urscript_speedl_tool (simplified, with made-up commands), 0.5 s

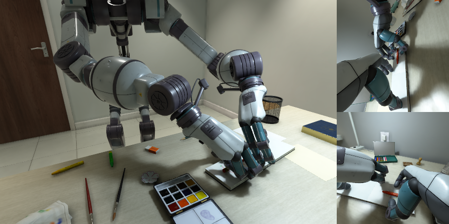R 162 313 405, 40 89 22, 51 -1 -86, 27, tips 24 25 133, 25 91 135, 9 54 93. L 256 293 460, 39 89 -23, 44 4 90, 95, tips 20 0 153, 29 -116 155, 6 -115 154. Camera 323, -1 36 93, 100 3 0

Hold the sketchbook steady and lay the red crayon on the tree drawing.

right: speedl(in_tool([0.022, -0.020, -0.085, 0.00, 0.00, 0.00]), a=5)
right: rq_move(197)
right: set_thumb([0.002, 0.000, 0.000])
right: set_index([0.000, 0.000, 0.000])
right: set_middle([0.000, 0.000, 0.000])
left: speedl(in_tool([-0.013, 0.000, -0.027, 0.00, 0.00, 0.00]), a=5)
left: rq_move(61)
left: set_thumb([-0.004, -0.014, 0.002])
left: set_index([0.000, 0.008, 0.001])
left: set_middle([0.000, 0.003, 0.000])
